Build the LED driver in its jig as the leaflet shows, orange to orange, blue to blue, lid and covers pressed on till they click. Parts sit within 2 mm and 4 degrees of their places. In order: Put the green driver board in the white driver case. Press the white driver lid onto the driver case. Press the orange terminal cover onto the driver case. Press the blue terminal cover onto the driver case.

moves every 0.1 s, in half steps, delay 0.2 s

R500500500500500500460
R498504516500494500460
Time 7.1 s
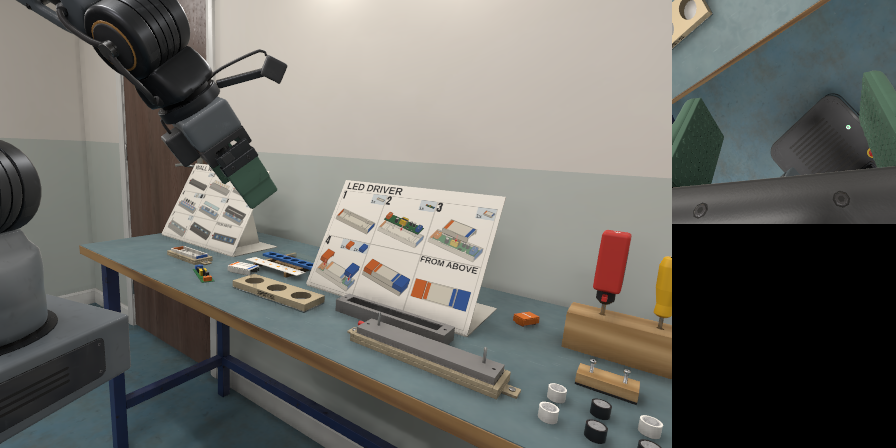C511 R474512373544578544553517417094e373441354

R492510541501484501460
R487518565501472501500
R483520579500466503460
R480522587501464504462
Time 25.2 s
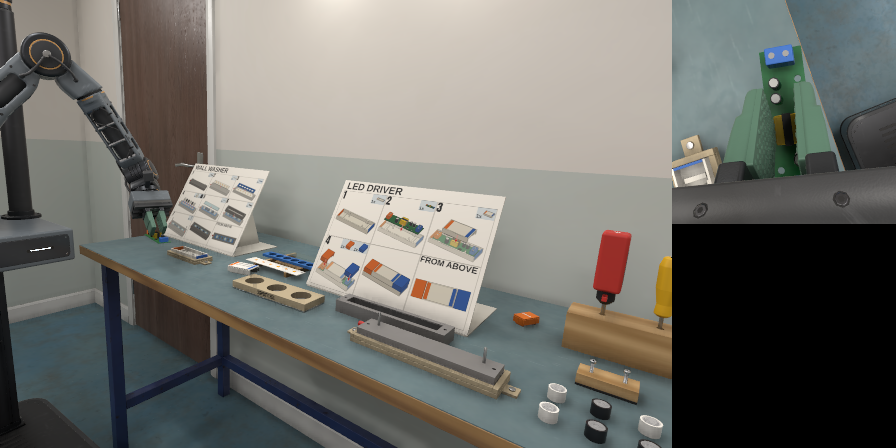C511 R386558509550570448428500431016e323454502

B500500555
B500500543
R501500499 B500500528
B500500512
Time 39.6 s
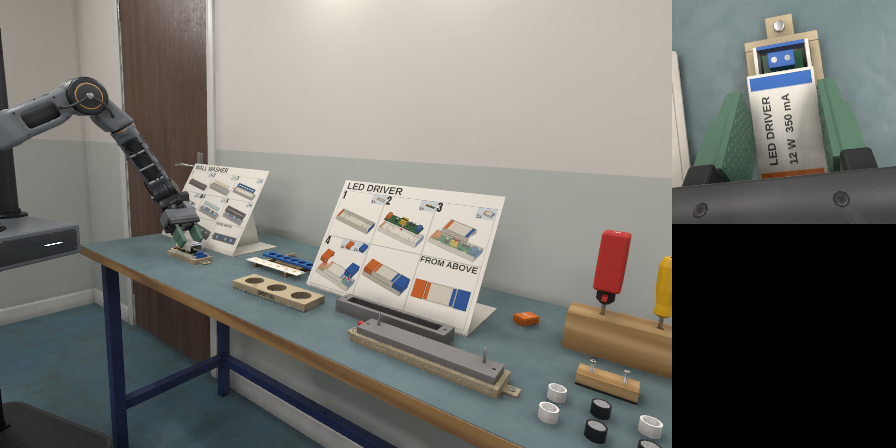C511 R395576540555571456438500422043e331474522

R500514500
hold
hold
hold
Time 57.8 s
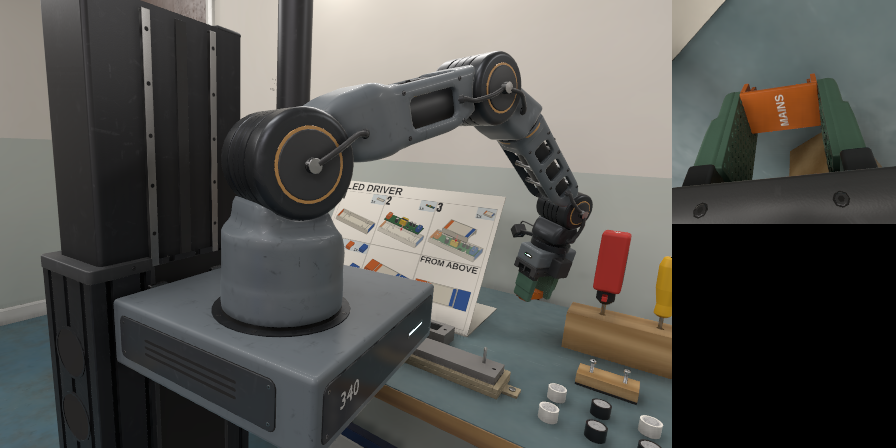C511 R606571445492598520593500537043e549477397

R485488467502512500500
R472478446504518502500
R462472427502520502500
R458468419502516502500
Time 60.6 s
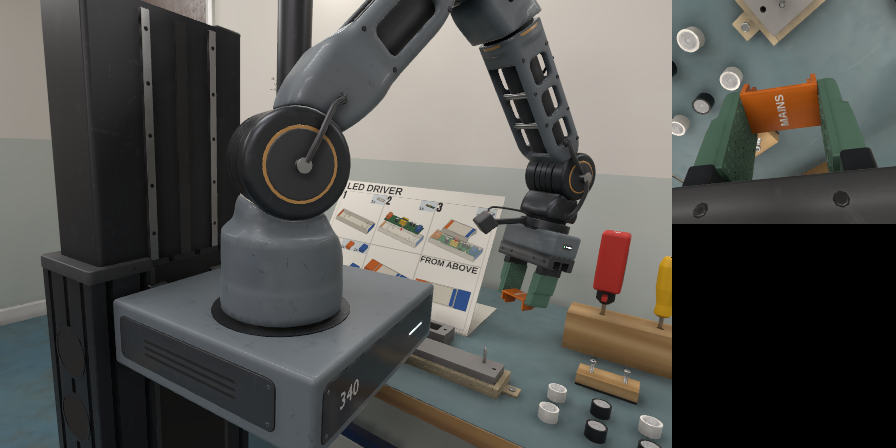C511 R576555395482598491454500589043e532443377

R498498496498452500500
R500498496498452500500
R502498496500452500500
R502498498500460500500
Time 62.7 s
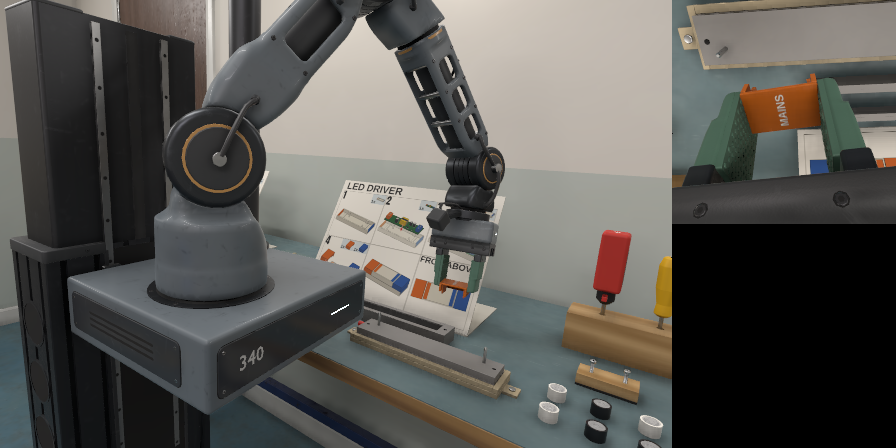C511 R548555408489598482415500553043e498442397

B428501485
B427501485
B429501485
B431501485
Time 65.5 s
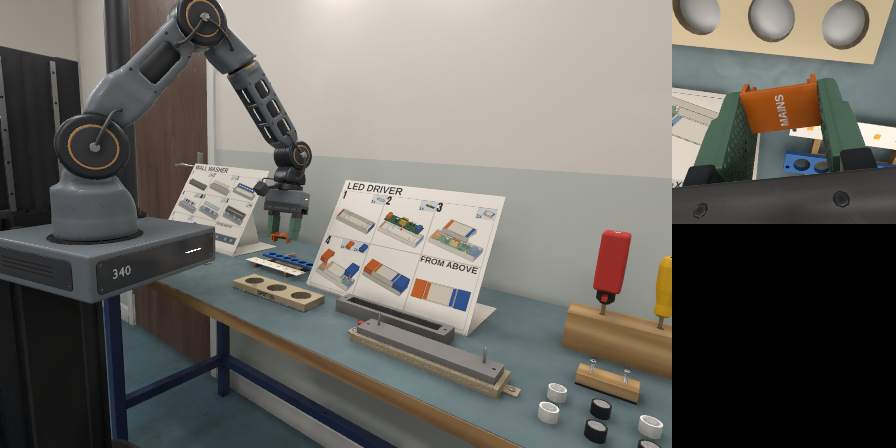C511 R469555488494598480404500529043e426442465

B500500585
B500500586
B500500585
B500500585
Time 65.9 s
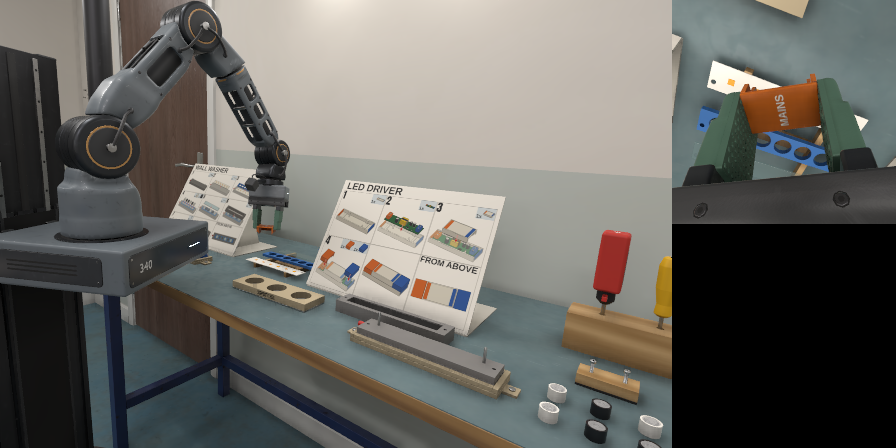C511 R456554508499598479400500508043e420442474

B500500583
B500500581
B500500577
B500500572
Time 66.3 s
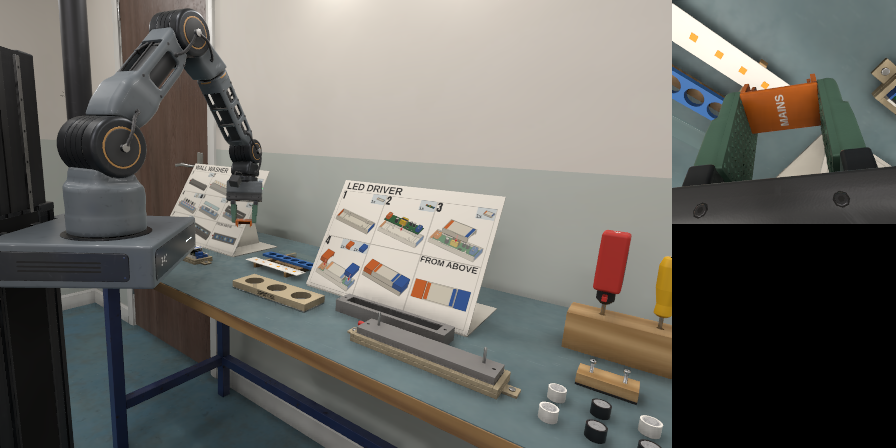C511 R433554527504598480402500480043e407442486

B500500567
R501500499 B500500562
B500500556
B500500549
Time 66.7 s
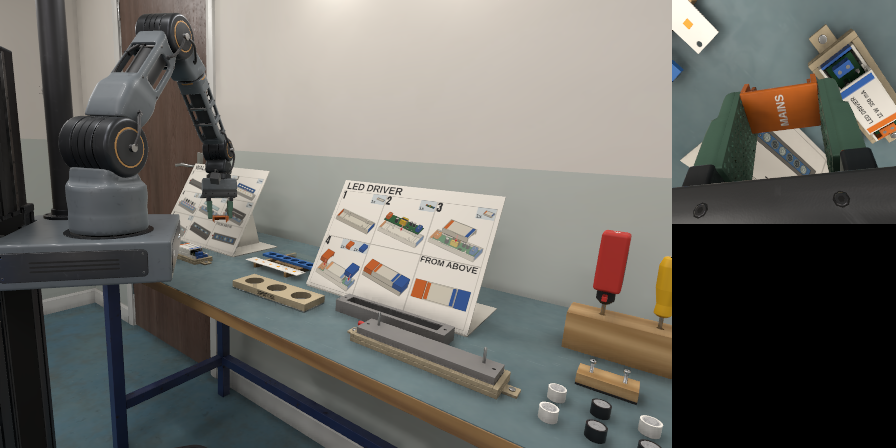C511 R414554538509598481408500460043e397442492

B500500542
B500500535
B500500527
R502500499 B500500518
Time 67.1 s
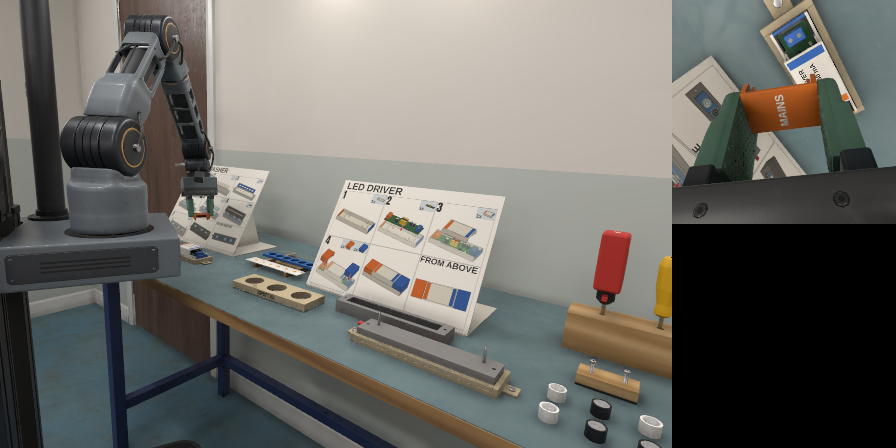C511 R401554542511598482414500448043e391442494

B500500510
R503500501
hold
hold
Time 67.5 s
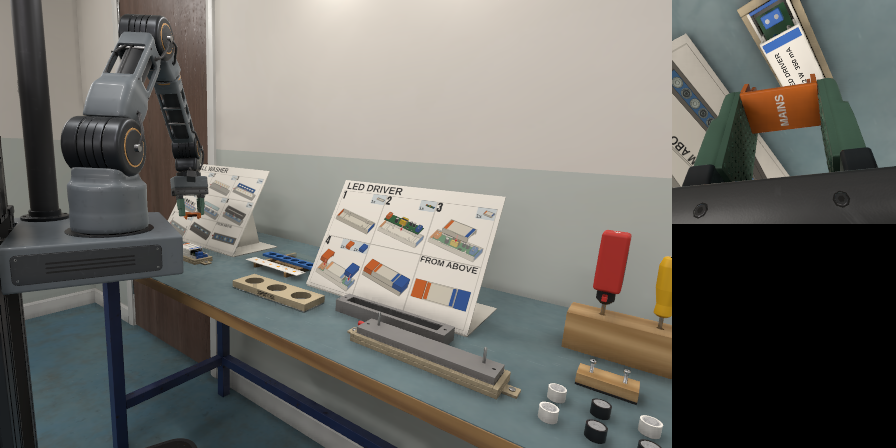C511 R395554543512598483418500443043e388442495

hold
R485514509500490500500
R467532522500478500500
R453546531500468500500
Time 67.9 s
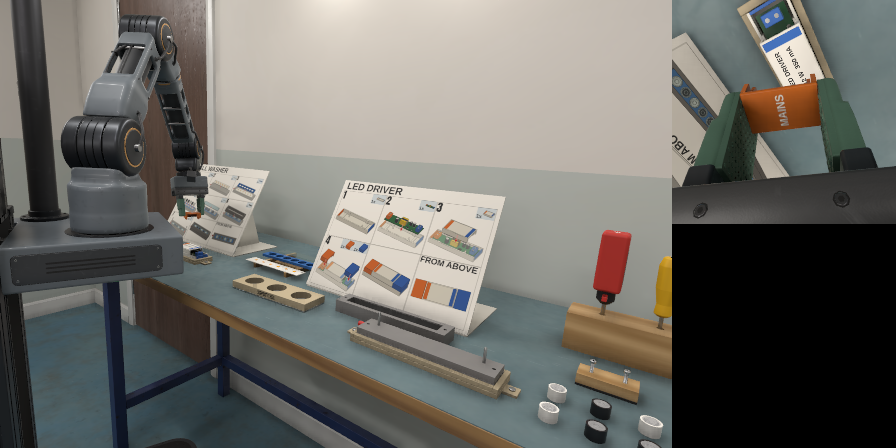C511 R395555543512598483418500443043e388442495

R447548532501466502500
R454542528501472502500
R467534523501480502500
R483536510503488501500
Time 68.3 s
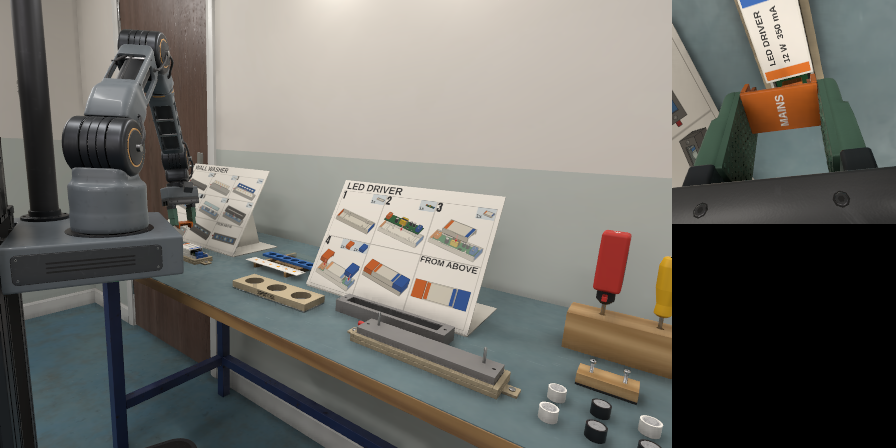C511 R385564550515598486433500426043e383448502

R495540503
R500530500
hold
hold
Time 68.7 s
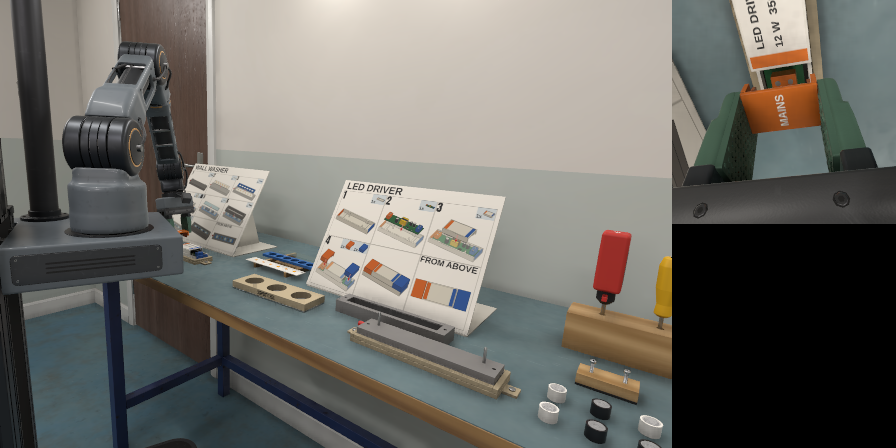C511 R381573552516598488438500421043e379455507

hold
R497508499498500501500
R497518499
R498520501
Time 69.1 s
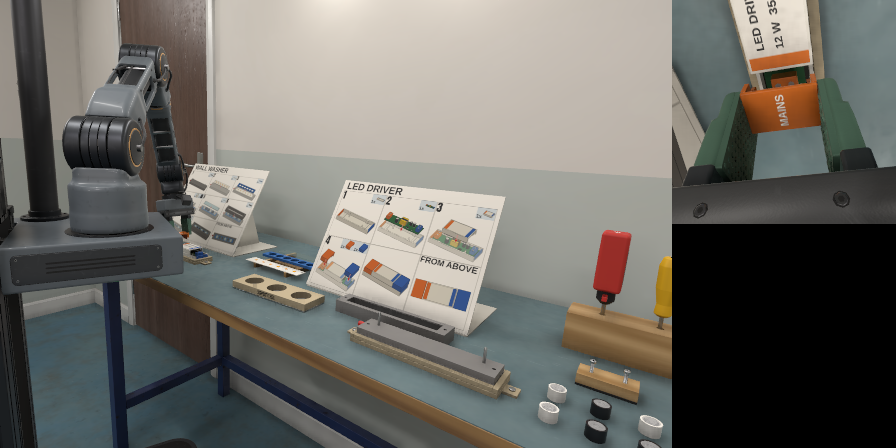C511 R381573552516598488438500421043e379456508

R500516500
hold
R500502500
hold
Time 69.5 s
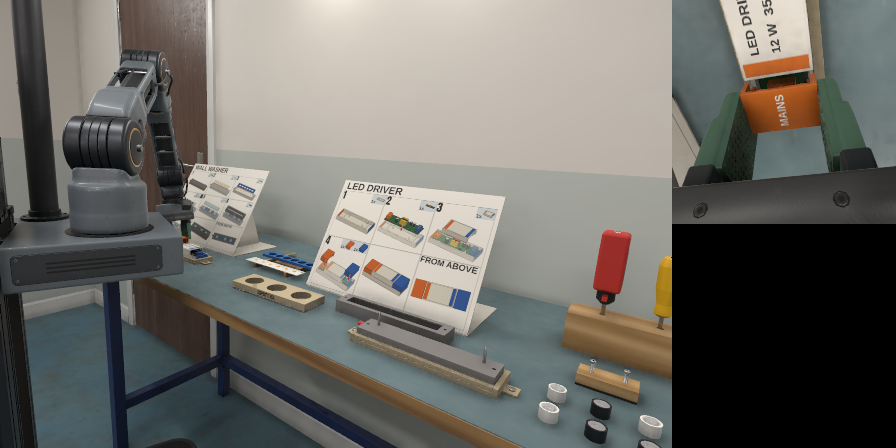C511 R381577552515598487438500421043e379458509

hold
R500502500
R501504502502500499500
R501508502
R500510500
R500512500
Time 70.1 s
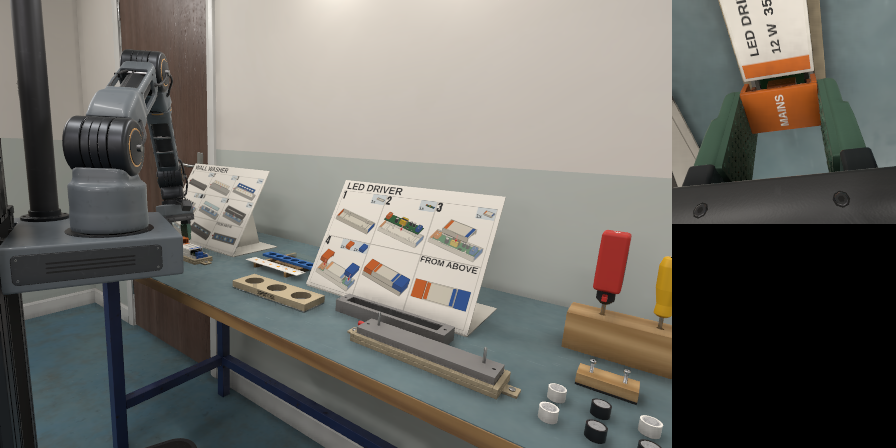C511 R381577552516598488438500421043e379458510

R502512499
R502514499
R502514499
R500510500
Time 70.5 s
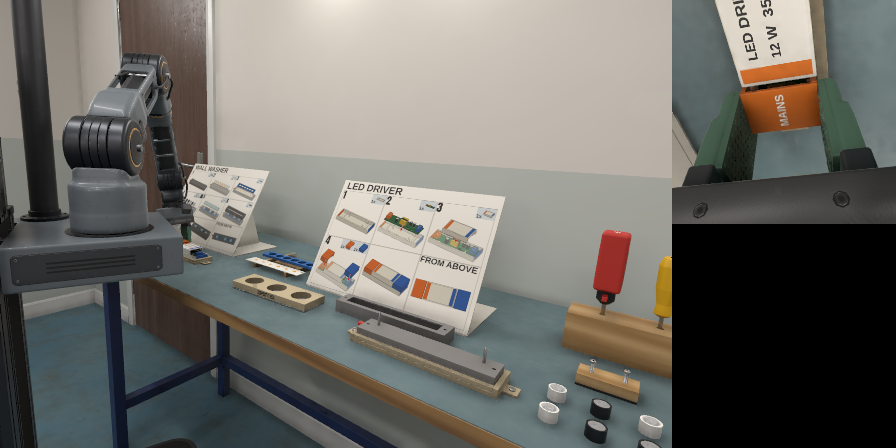C511 R381580552516598488438500421043e379460511

hold
hold
R500514500
R500520500
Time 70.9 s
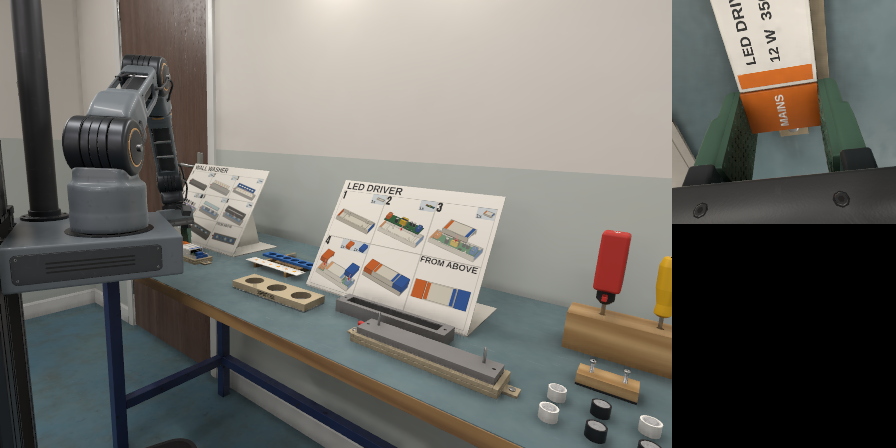C511 R381581552516598488438501421043e379461511

R500524500
R501528502
hold
hold
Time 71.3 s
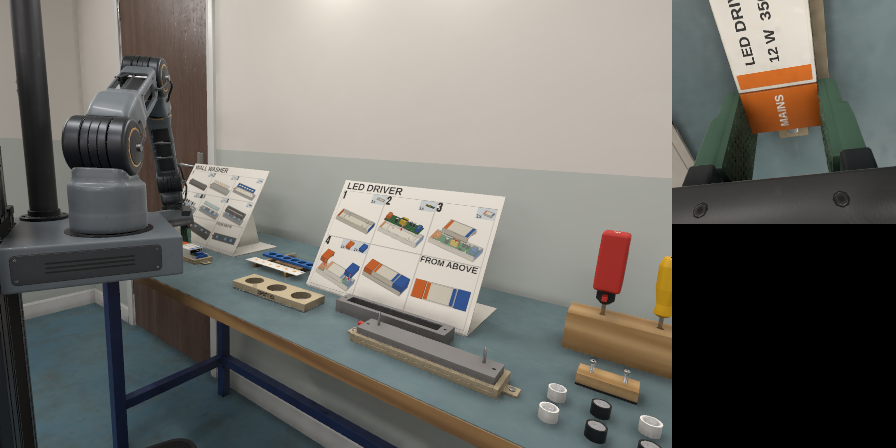C511 R381581552517598488438501421043e378461512

R501518502
R500506500
R500500500
R500494500
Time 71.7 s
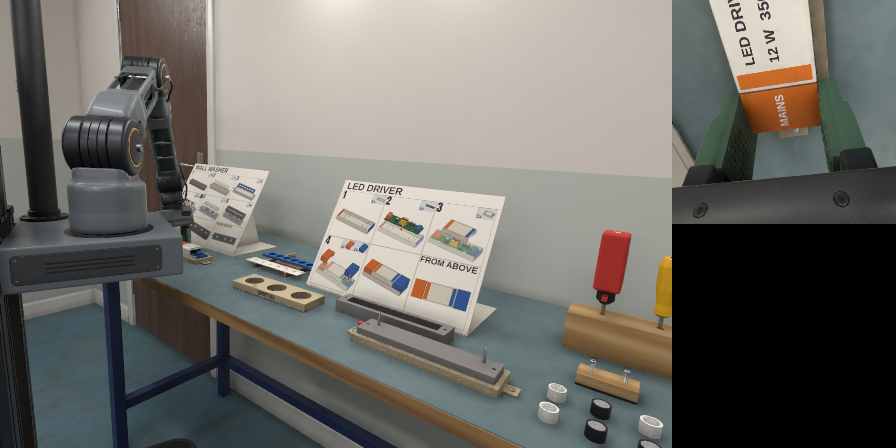C511 R381581552517598488438501421043e378461511

hold
R501496502
hold
hold
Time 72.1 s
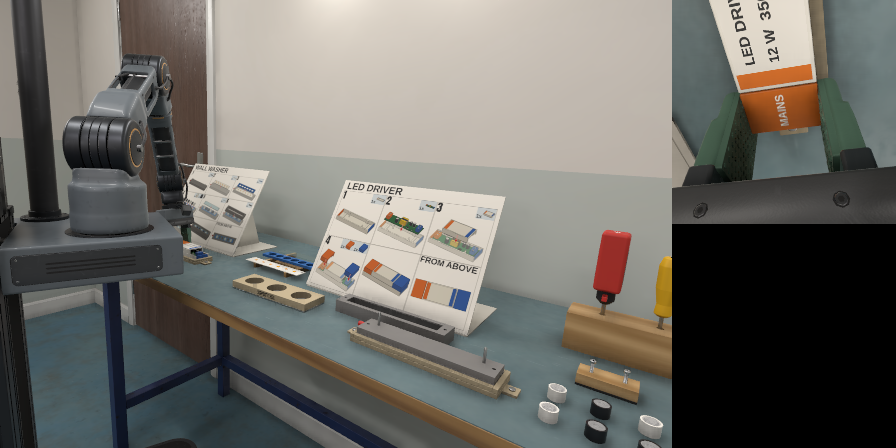C511 R381580552516598488438500421043e379460511

R500502500
R501504502500500500514
hold
hold
hold
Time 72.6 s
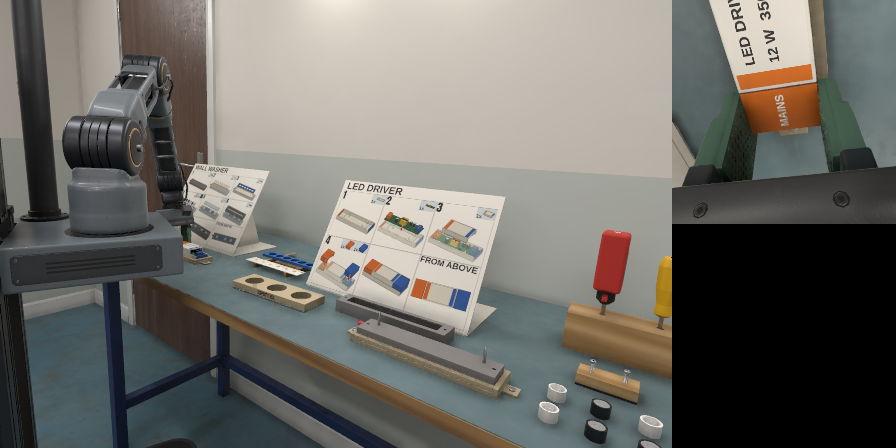C511 R381580552516598488438500421043e379460511

R500502500
hold
R500498500500500500503
R500486500
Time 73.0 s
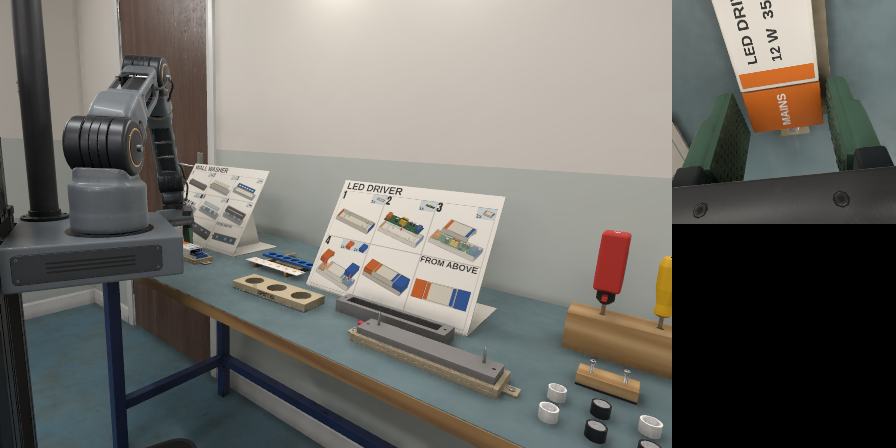C511 R381581552516598488438500421057e379461511

R500468500500500500507
R501444497
R500428500
R500450500
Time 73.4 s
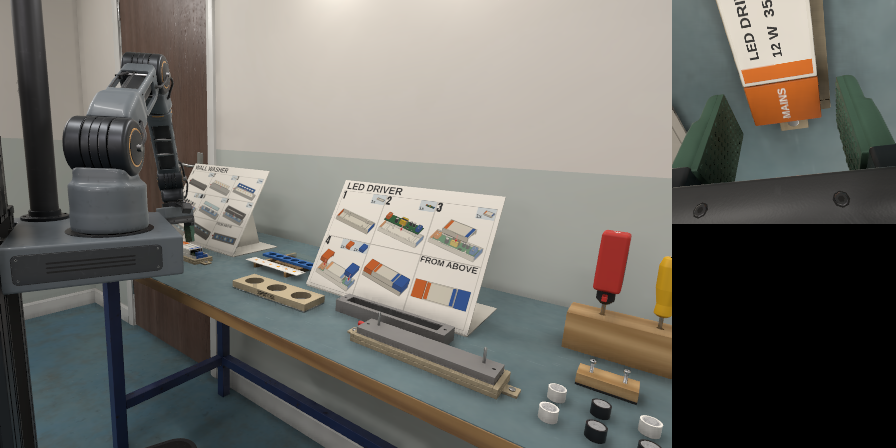C511 R381576552516598488438500421067e379456508

R500482500
hold
hold
R513496494500514500500
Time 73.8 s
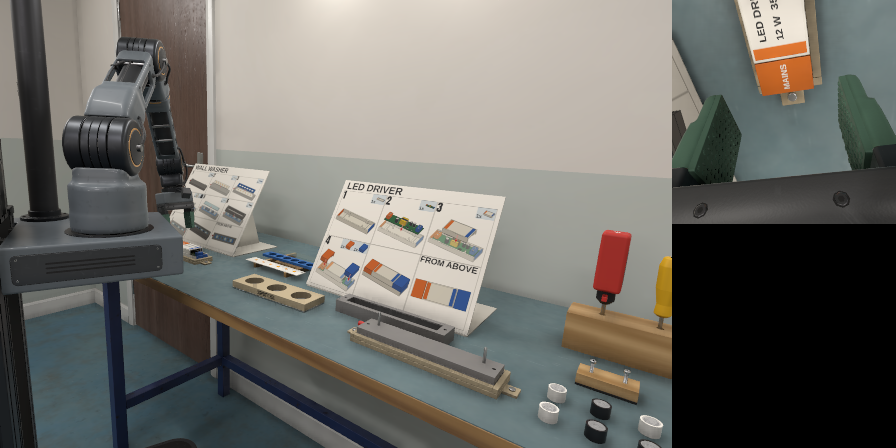C511 R381567552516598488438500421067e380452505

R526492489501528502500
R536488485501538502500
R537486484501542502500
R539484483502546503500
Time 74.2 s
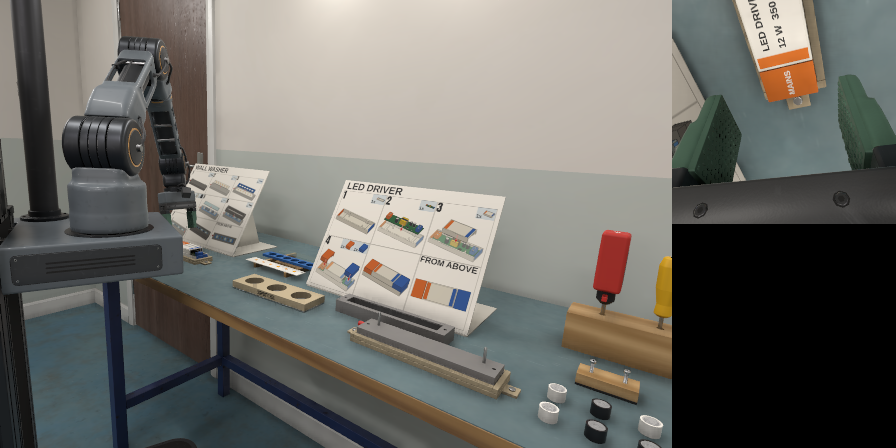C511 R385566551513598486428500430067e383450504

R539484483502546503500
R539484483502546503500
R540484485501546502500
R540484485499546503500
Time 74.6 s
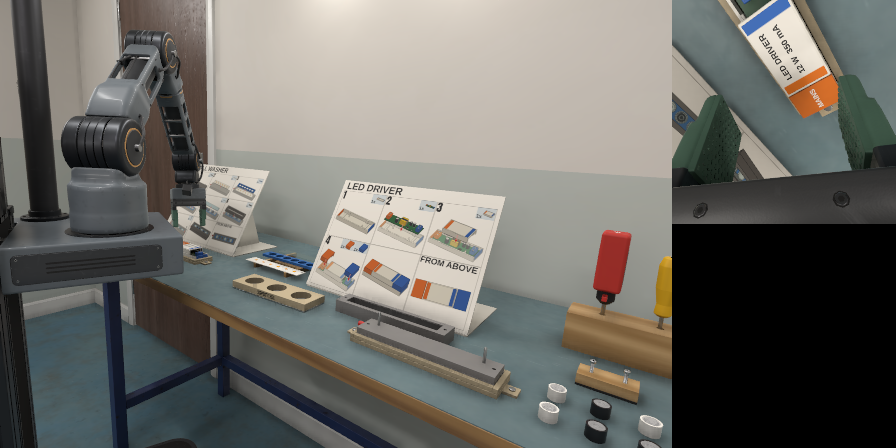C511 R393563547506599484409499458067e389447501

R540486485499546503500
R538486486501546502500
R538484486501546502500
R538484486502546503500
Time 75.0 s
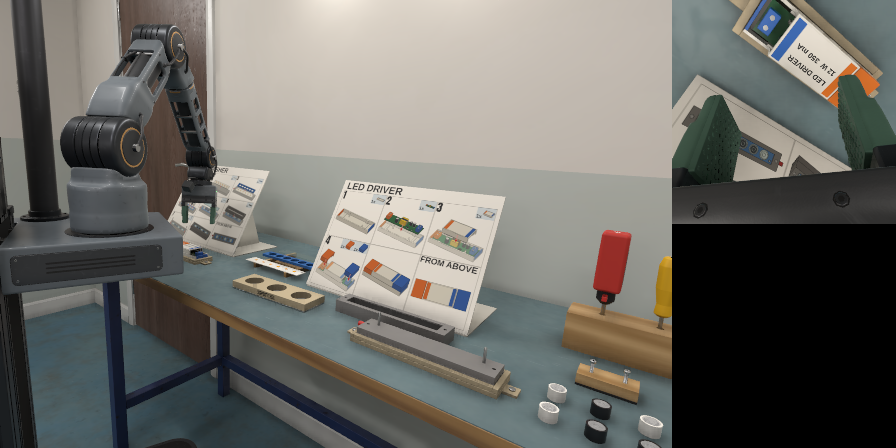C511 R402560544499599484400497491067e395445497

R538486486502546503500
R538486486500546504500
R539486488499546503500
R541488491499546503500
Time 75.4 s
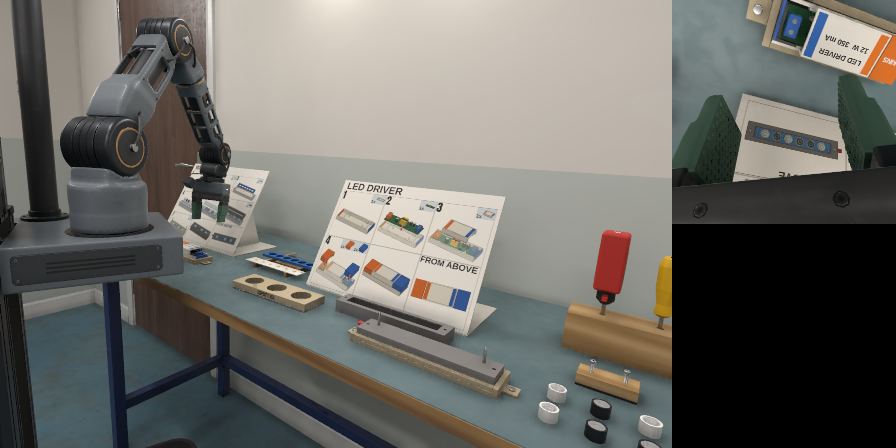C511 R410557541491599487403495525067e400442493

R544490495502544503500
R544492499502544503500
R544496499500546504500
R544498503500546504500
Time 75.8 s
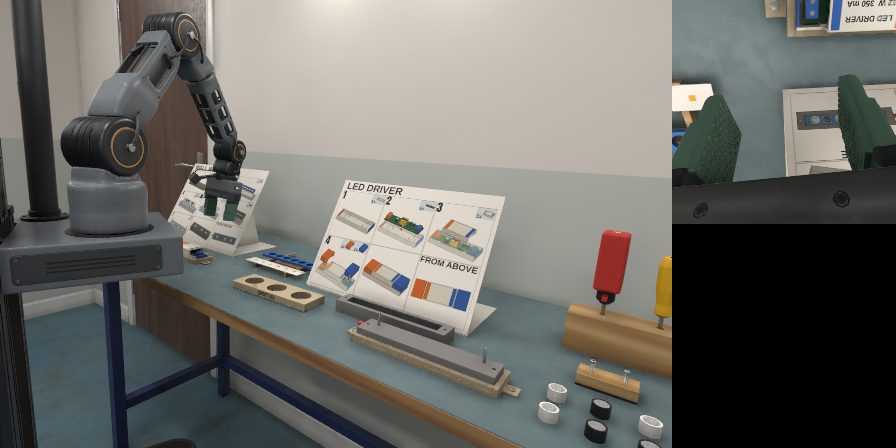C511 R419554539485599492418492556067e405441490

R546500507500546504500
R547504511500546504500
R546508514500546504500
R548508518501546506500
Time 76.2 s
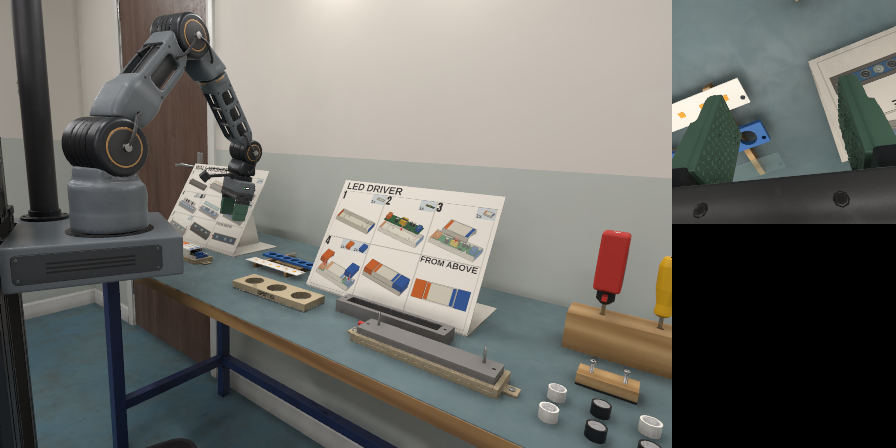C511 R429554540480598499442489580067e411443490

R547510520501546506500
R549512522501544506500
R549512522501544506500
R549512522502546508500
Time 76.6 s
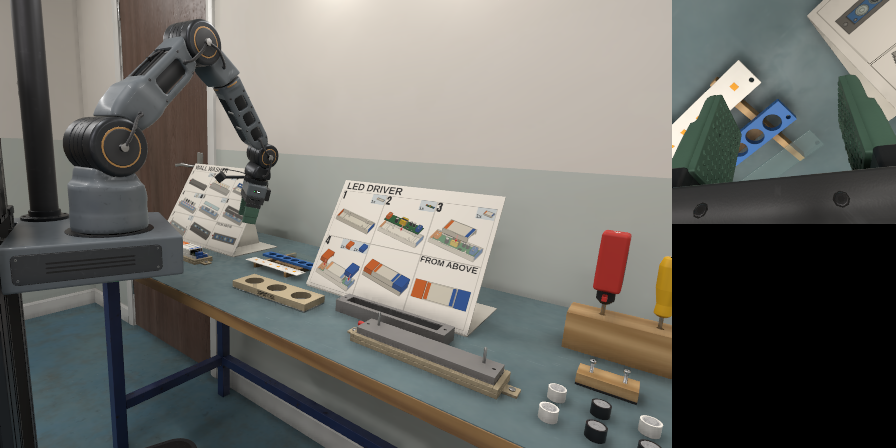C511 R439556543476597507473487595067e418447491

R550512524502546508500
R551512523501544509500
R552512524502544511500
R552512524503544510500
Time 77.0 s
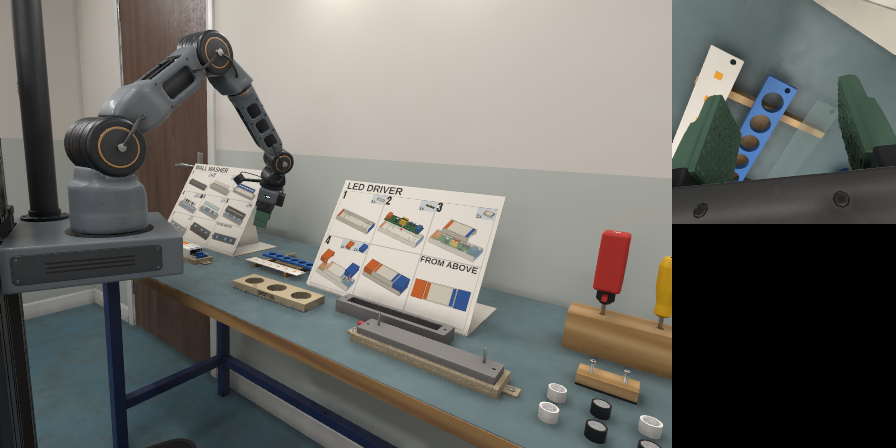C511 R449559548474595516506485599067e425452493

R553514526503546510500
R553514526503546510500
R555514525505544511500
R555512525506544513500
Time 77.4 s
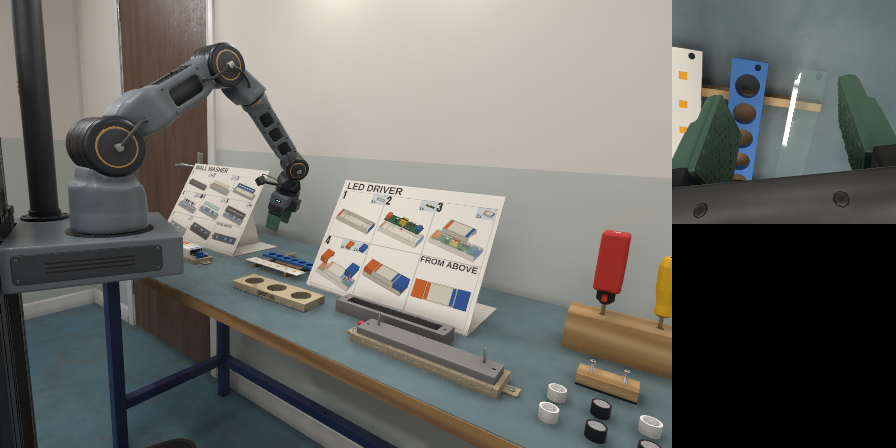C511 R459561553474593525535485592067e430457493

R557512524506544513500
R558512526506544513500
R559514527507542515500
R559514527507542515500
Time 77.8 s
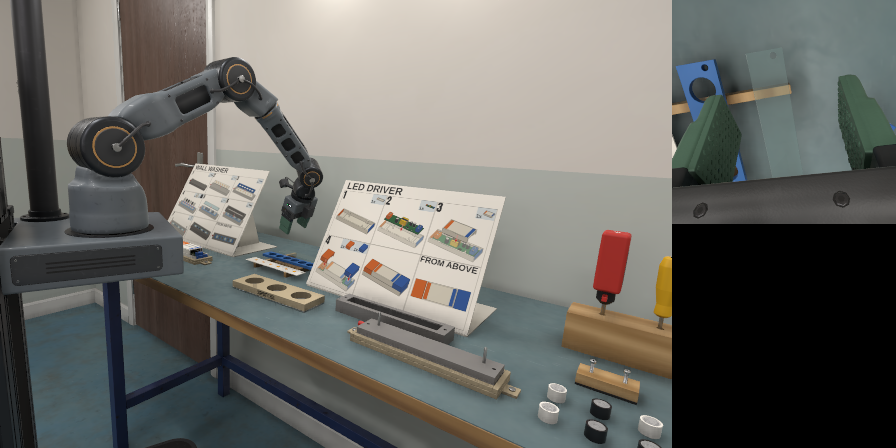C511 R473564558476589538568488572067e437467494

R561514526509542515500
R561514526509542515500
R561514526509542515500
R550510524510534513500
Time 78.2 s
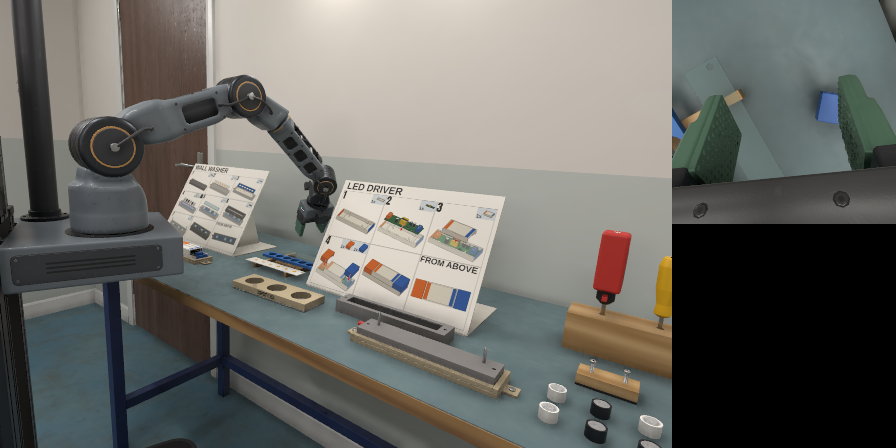C511 R485567564479584550588493547067e443477494

R535506516508524509500
R520504509506512506500
R507502503
hold
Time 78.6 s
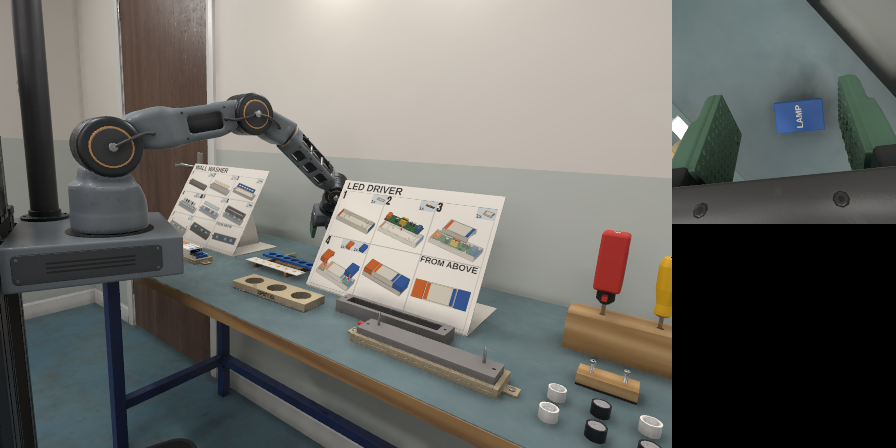C511 R495569568484579559596500526067e447484494

R499500498499500498500
R500500500
hold
R498504501
